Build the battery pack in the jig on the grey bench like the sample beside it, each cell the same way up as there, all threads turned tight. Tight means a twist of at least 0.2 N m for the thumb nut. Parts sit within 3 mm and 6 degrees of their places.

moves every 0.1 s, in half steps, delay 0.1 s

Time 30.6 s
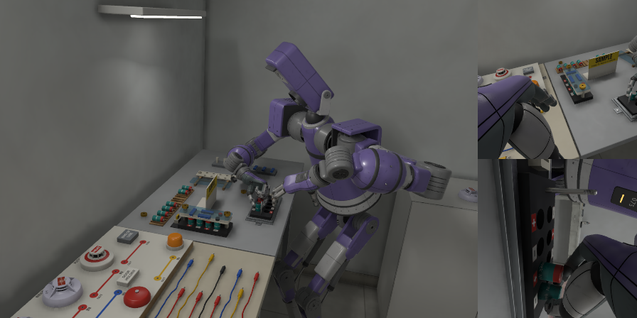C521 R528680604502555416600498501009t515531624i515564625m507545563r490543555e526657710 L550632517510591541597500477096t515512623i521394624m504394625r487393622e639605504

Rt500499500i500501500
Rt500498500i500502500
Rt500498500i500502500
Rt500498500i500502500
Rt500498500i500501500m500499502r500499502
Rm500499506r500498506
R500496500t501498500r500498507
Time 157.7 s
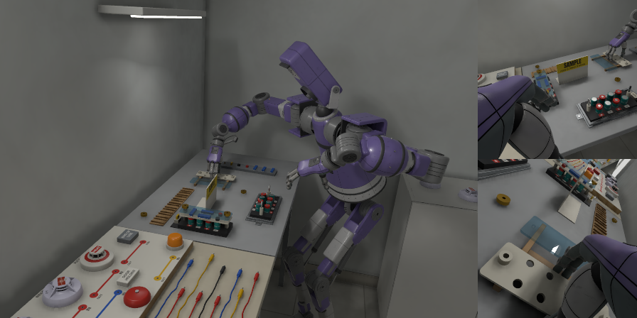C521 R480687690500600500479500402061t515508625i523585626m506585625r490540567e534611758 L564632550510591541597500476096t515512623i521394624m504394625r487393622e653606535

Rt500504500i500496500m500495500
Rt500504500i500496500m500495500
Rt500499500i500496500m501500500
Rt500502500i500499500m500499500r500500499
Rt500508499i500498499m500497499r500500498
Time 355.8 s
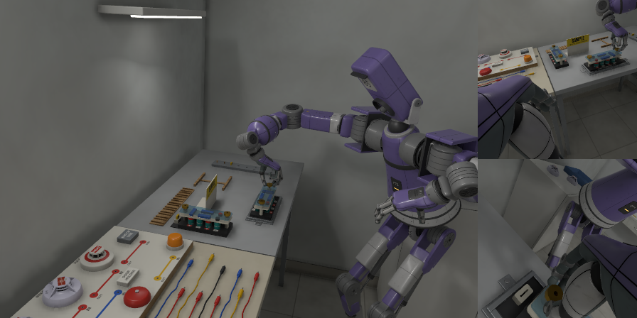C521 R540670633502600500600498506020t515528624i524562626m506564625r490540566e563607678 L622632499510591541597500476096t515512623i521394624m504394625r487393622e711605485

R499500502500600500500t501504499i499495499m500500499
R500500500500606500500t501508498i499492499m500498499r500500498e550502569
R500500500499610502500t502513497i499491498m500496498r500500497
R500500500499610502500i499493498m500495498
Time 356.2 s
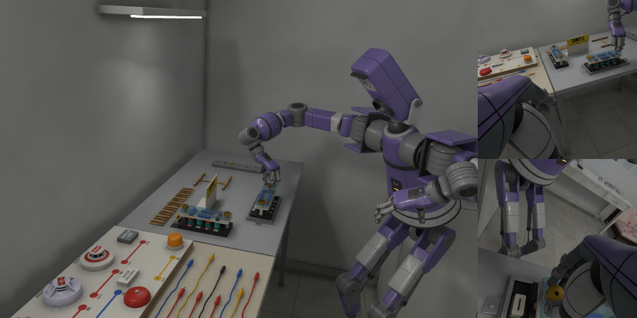C521 R540670634502600500578498437018t515529624i524561626m506564625r490540565e571607690 L622632499510591541597500476096t515512623i521394624m504394625r487393622e711605485

R500500500499608502500r500500497
R500500500500606500500t502510497m499495498r500500497
R500500500500602500500
R500502500499598502500r500501497
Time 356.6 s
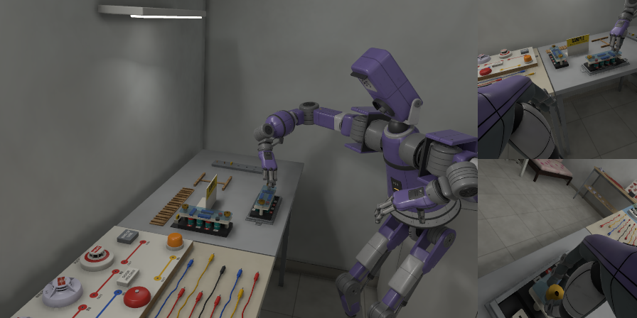C521 R540670634501600499510499401017t515530624i524561626m506564625r490540561e586608705 L622632499510591541597500476096t515512623i521394624m504394625r487393622e711605485

R500500500499592502500
R500500500499584502500
R500502500500578500500r500501498e529506513 Le501500498
R502502501500578500500
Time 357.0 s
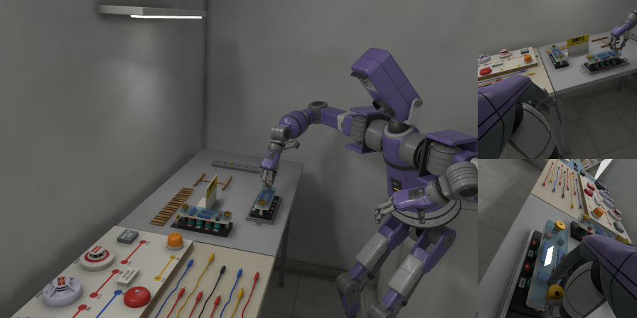C521 R540670633499600499448498415017t515530624i524561626m506564625r490541558e598608711 L622632499510591541597500476096t515512623i521394624m504394625r487393622e711605485

R502500501500578500500
R500502500500584500500m500494498r500501499
R498500499502592501500
R500500500502596501500
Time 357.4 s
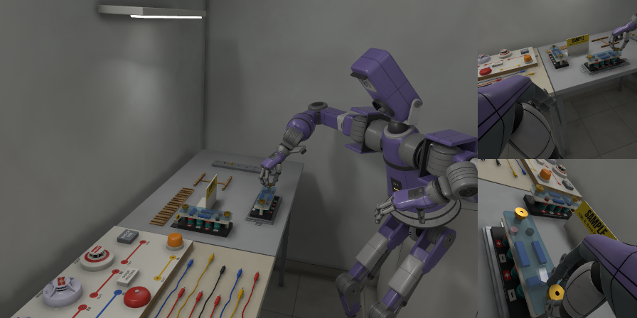C521 R541670633499600499409498459017t514530624i524560626m506564625r490542556e598609712 L622632499510591541597500476096t515512623i521394624m504394625r487393622e711605485

R500500500502604501500e408492445
R500500500502610501500
R500500500503612499500
R501500498503588499500
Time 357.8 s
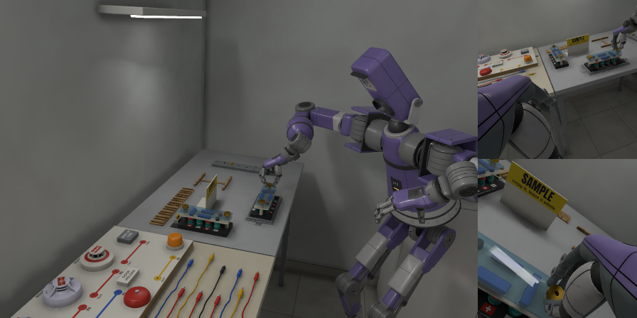C521 R540670633498600499406498533017t515530624i524561626m506564625r490543556e582608701 L622632499510591541597500476096t515512623i521394624m504394625r487393622e711605485

R503498499503548499500
R503498499503514499500t503510498m500494497e484492482
hold
hold
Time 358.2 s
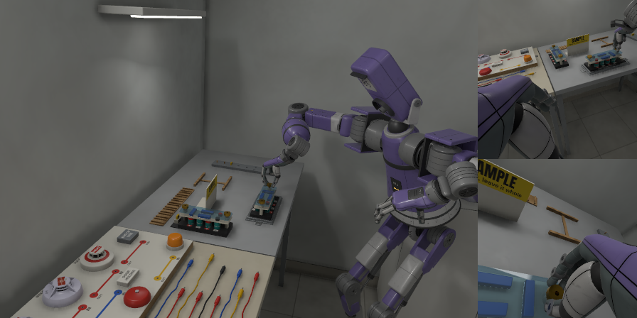C521 R540670633497600500420498560017t515530624i524561626m506564625r490543556e572608691 L622632499510591541597500476096t515512623i521394624m504394625r487393622e711605485

hold
R504500502t502505499i499496499m500496499
R503500503501498498500t500501500i500499500m500499500
R504500502501496498500t500499500i500501500m500501500
R502498501501490498500t500498500i500501500m500502500
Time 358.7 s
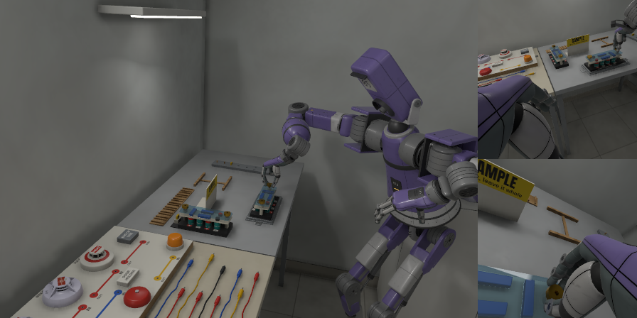C521 R540670633498600500420498560019t515530624i525562626m506565626r490543556e572607691 L622632499510591541597500476096t515512623i521394624m504394625r487393622e711605485

R501500503501456498500t500498500i500502500m500502500
R501500503501420498500t500497500i500502500m500502500
R503500503501398498500t500494500i499508499m500505500r500499503
R501500503500396500500m500503500r500498506
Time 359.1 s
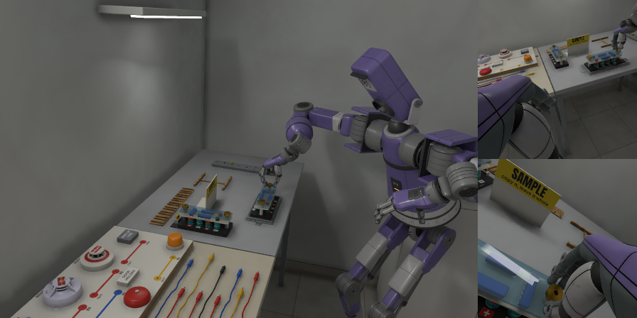C521 R541670633499600500403499524024t515527624i525565626m506568626r490543556e579608699 L622632499510591541597500476096t515512623i521394624m504394625r487393622e711605485

R499500502500396500500t500497500r500497507
R499500502498402499500r500499506
R499500502498406499500r500500504
R499500502497414501500
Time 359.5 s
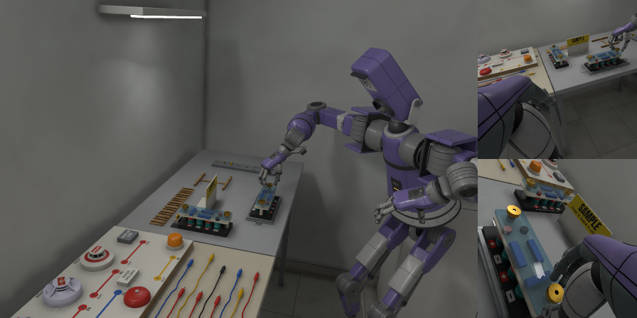C521 R541670634499600500412499452033t515523624i524571625m506570626r490540564e597609711 L622632499510591541597500476096t515512623i521394624m504394625r487393622e711605485

R497498501497420501500i500499500e508502501
R497498501498422499500
R497498501498422499500
R498500499498416499500
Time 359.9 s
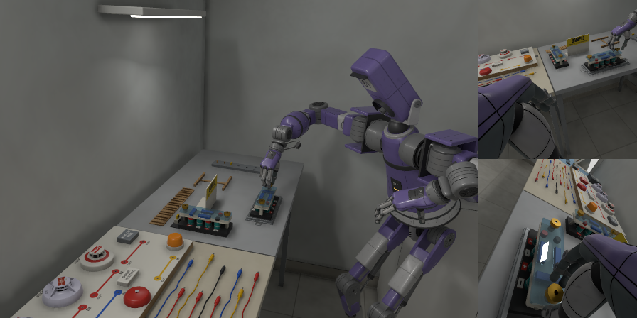C521 R541670634500600499454499411032t515523624i524570625m506570626r490541565e599609712 L622632499510591541597500476096t515512623i521394624m504394625r487393622e711605485

R498500499500408500500
R498500499500398500500
R501500498498394499500e422492449
R501500498498394499500
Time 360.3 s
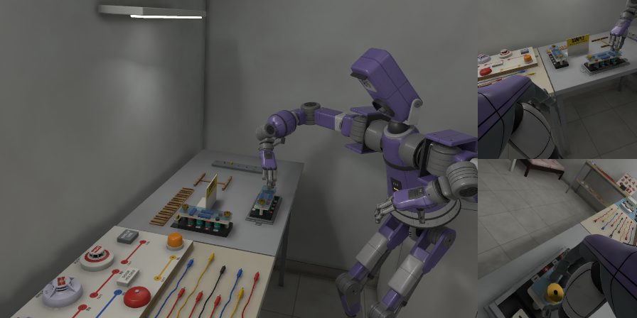C521 R540670634501600498521498402032t515523624i524570625m506570626r490541565e588609706 L622632499510591541597500476096t515512623i521394624m504394625r487393622e711605485

R498498499500392500500
R500502500501390498500e423492422
R498500499500392500500
R498500499502392501500
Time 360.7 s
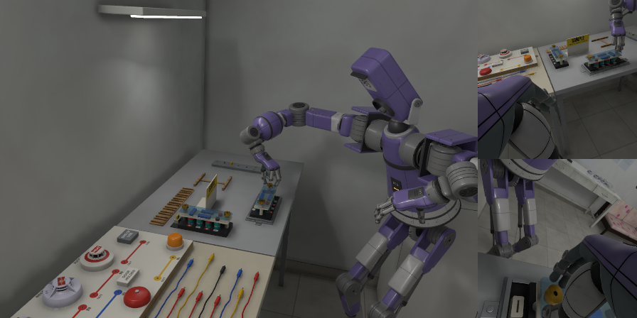C521 R540669634502600498584497446032t515523624i524570625m506570626r490541565e572607692 L622632499510591541597500476096t515512623i521394624m504394625r487393622e711605485

R501504498502390501500e454498431
R501504498502418501500
R500502500502462501500
R499500502502490501500
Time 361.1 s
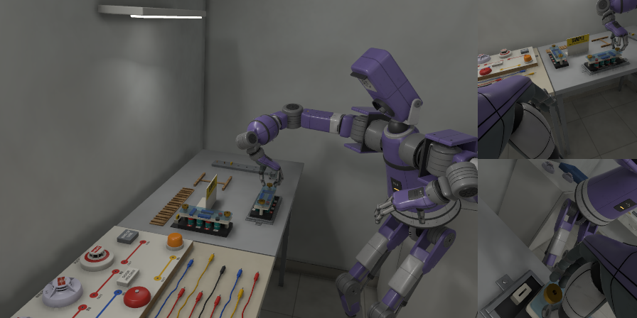C521 R540670633502600500600498508032t515523624i524570625m506570626r490541565e563606679 L622632499510591541597500476096t515512623i521394624m504394625r487393622e711605485

R499500502
Rt500501500m500499500
Rt500505500i500495500m500494500
R501502503500502500500
R501500503500504500500t500505500i500495500m500494500
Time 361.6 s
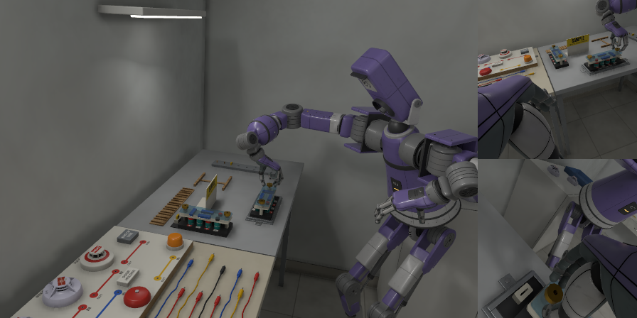C521 R540670634502600500600498510030t515524624i524569625m506569626r490541565e563606678 L622632499510591541597500476096t515512623i521394624m504394625r487393622e711605485

R501500503500504500500t500504500i500495500m500494500
R500500500500504500500t500504500i500495500m500499499
R500500500500504500500t500499500i500495500
R499500502502528501500
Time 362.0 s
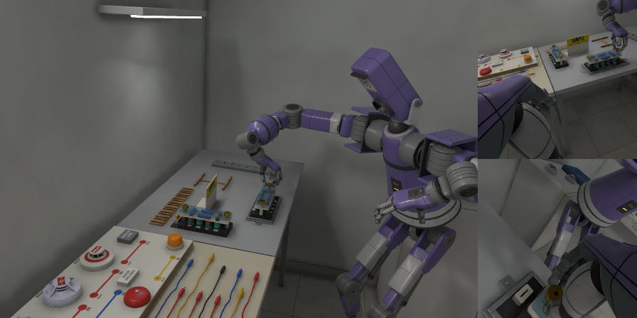C521 R540670634502600500600498507020t515528625i524563625m506564626r490541565e563606679 L622632499510591541597500476096t515512623i521394624m504394625r487393622e711605485

R499500502502566501500t500505499i499498499m500495499e523498537
R500500500499592502500t500510497i499497498m500493498r500500497
R500500500499606502500t500509498i499498499
R500500500500610500500t501509498i499497499r500500497
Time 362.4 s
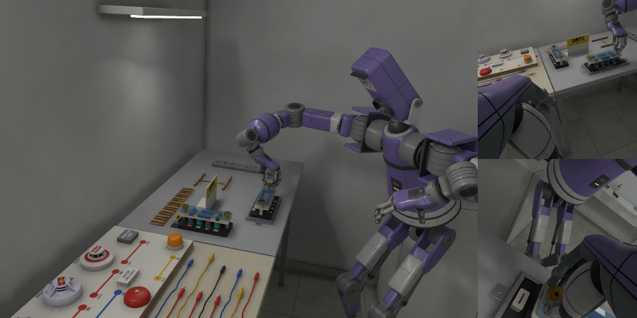C521 R540670634501600500594499467019t515529624i524561625m507564626r490541565e568607685 L622632499510591541597500476096t515512623i521394624m504394625r487393622e711605485

R500500500500608500500t501509498m499493498r500500497
R500500500499608502500t501510498i499495499m499492498
R499500502499610502500t501511497m499492497r500500497
R499500502499604502500r500501497
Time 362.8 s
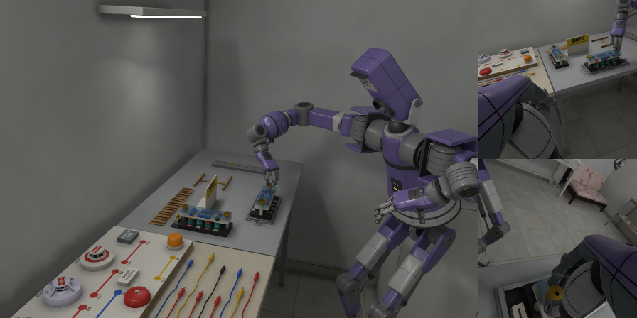C521 R540670634501600499541499409018t515530624i523561625m506564626r490541561e582608701 L622632499510591541597500476096t515512623i521394624m504394625r487393622e711605485

R501502503499600502500m500491497
R501502503499594502500t500510497i499494498r500501498
R501500503499586502500e547508523 Le501500498
R502502501500582500500r500501498
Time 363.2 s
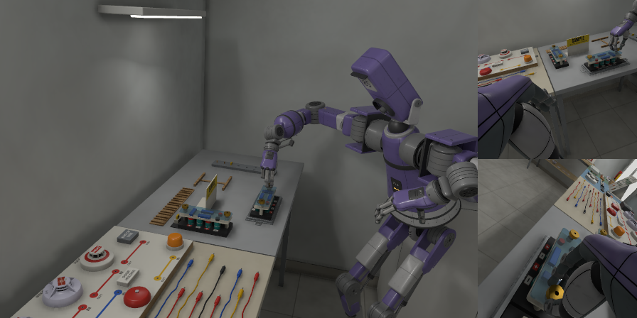C521 R540670634500600498470498405017t516530624i524561626m506564626r490542558e596608710 L622632499510591541597500477096t515512623i521394624m504394625r487393622e711605485

R502502501502580501500
R501502503502578501500
R501502503502580501500
R501502503502588501500
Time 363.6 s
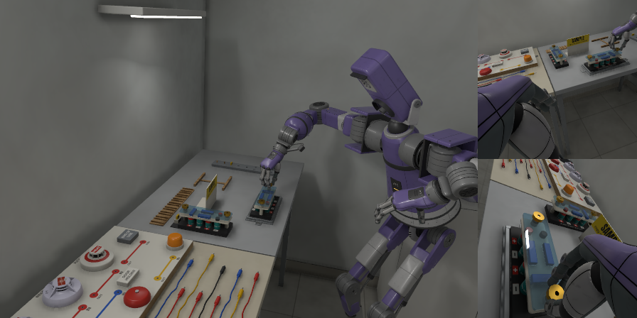C521 R541670633499600498422498437017t515530624i524561625m506564626r490543556e600609712 L622632499510591541597500476096t515512623i521394624m504394625r487393622e711605485

R502500501502596501500
R500500500502602501500e413496450
R500500500502608501500
R502500501504608500500e395486416
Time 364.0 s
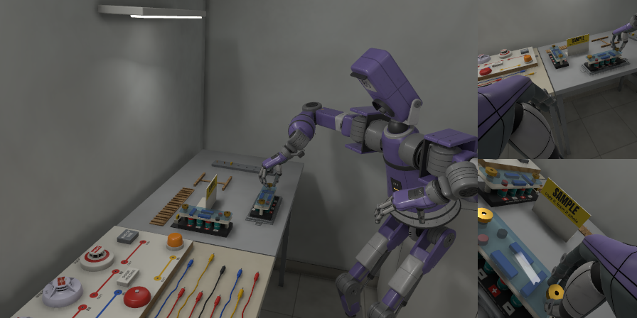C521 R541670633499600498400499501017t515530624i524561625m506564626r490543556e588609706 L622632499510591541597500476096t515512623i521394624m504394625r487393622e711604485

R502500501504604500500
R502498501504568500500
hold
hold
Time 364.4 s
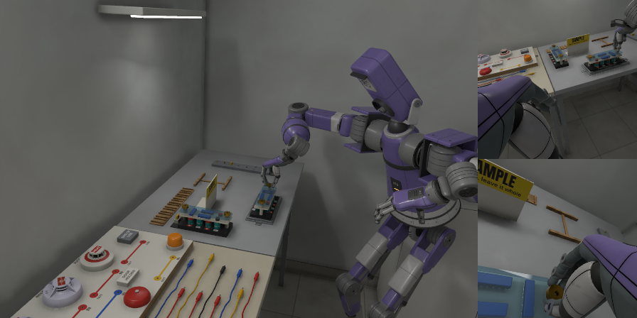C521 R540670633498600500422499563017t515530624i524561625m506564626r490543556e572607691 L622632499510591541597500476096t515512623i521394624m504394625r487393622e711604485

Rm500490496
R500500500500500500500
hold
hold
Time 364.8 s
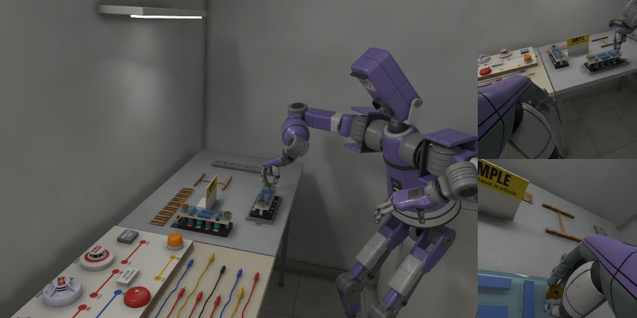C521 R540670633498600500424499565017t516530624i524561625m506564626r490543556e571607690 L622632499510591541597500476096t515512623i521394624m504394625r487393622e711604485

hold
R500500500500500500500
Rt499510498i499496499
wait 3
R503500499503498499500t500505498i500498499m500496498
R504500500t500499500i500501500m500500501
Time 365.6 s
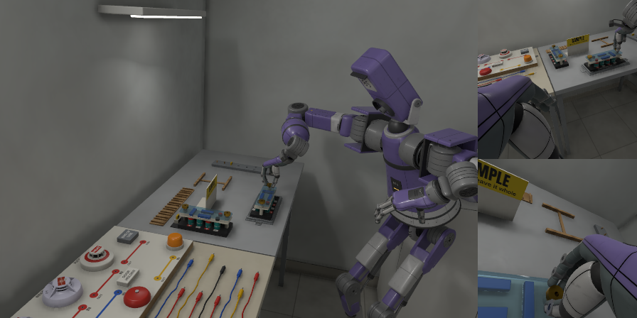C521 R540670633498600499424499565018t515529625i524561625m506564626r490543556e571607690 L622632499510591541597500476096t515512623i521394624m504394625r487393622e711604485

R504500502503496499500m500501500
R504498502503490499500t500498500i500501500m500501500
R502498501500456500500t500497500i500502500m500502499
R501498503500418500500t500496500i499503500m500503500
